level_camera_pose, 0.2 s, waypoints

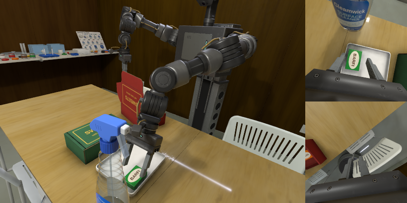R -172 276 1054, 0 100 0, -46 0 89, 18. L -31 398 364, -24 90 -37, -83 1 56, 62. Base. Camera 457, 3 42 91, 100 -7 0
R457569513500600500454500589018 L492600341476590463417501556062 B500500500

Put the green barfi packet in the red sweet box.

hold
